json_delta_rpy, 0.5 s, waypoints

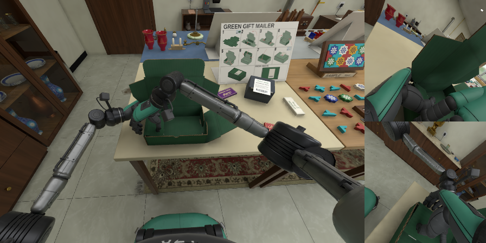R 444 104 862, 0 -2 -100, -4 100 -2, 50, tips 15 15 124, 21 79 125, 4 80 125, -13 80 122, -27 82 109. L 540 76 861, -15 -95 -28, -99 14 7, 38, tips 22 -23 124, 21 -76 126, 4 -76 126, -13 -101 122, -27 -90 109. Base. Head -3 43. Camera 139 -5 1281, 63 -4 -77, -5 -100 1

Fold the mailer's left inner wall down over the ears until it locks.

{"right": {"position": {"x": 1.0, "y": -1.3, "z": -13.9}, "rotation": {"roll": 7.3, "pitch": 0.2, "yaw": -0.2}, "grip": 0.38, "thumb": {"thumb_x": 0.2, "thumb_y": 9.0, "thumb_z": -0.1}, "index": {"index_x": 0.0, "index_y": -5.2, "index_z": 0.0}, "middle": {"middle_x": 0.0, "middle_y": -4.0, "middle_z": 0.0}, "ring": {"ring_x": 0.0, "ring_y": -7.3, "ring_z": 0.0}, "little": {"little_x": 0.1, "little_y": -7.4, "little_z": 0.0}}, "left": {"position": {"x": -2.0, "y": 0.0, "z": -5.3}, "rotation": {"roll": -0.5, "pitch": 0.5, "yaw": -0.5}, "grip": 0.37, "thumb": {"thumb_x": -7.3, "thumb_y": 0.0, "thumb_z": -0.1}, "index": {"index_x": -0.2, "index_y": 2.3, "index_z": -0.1}, "middle": {"middle_x": -0.1, "middle_y": 3.7, "middle_z": -1.3}, "ring": {"ring_x": 0.0, "ring_y": -0.8, "ring_z": -0.7}, "little": {"little_x": -0.1, "little_y": -0.1, "little_z": 0.4}}, "base": {"forward": 0.0, "left": 0.1, "turn_left": 0.0}, "head": {"pan": 0.1, "tilt": 0.1}}
